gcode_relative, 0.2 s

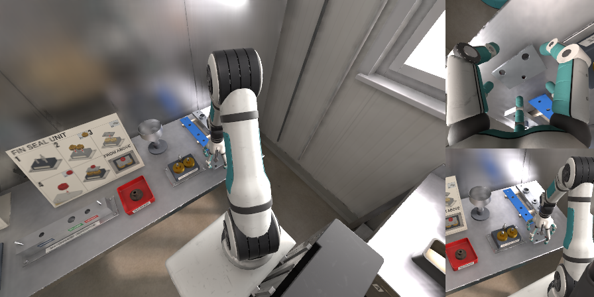R 464 -206 50, -1 0 -100, 100 -9 -1, 113, tips 0 -65 146, 61 -20 146, 38 52 146, -38 52 146, -62 -20 147. Camera 2 137 831, 49 -40 -77, -63 -78 0

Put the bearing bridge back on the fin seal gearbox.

G91 G1 X0.0 Y-0.2 Z-13.7 A0.4 B-0.1 C0.5 S107.8
M100 (thumb) 0.0 3.5 0.0
M100 (index) -3.6 1.6 0.0
M100 (middle) -2.2 -3.8 0.0
M100 (ring) 2.8 -3.2 0.0
M100 (little) 3.3 1.7 0.1
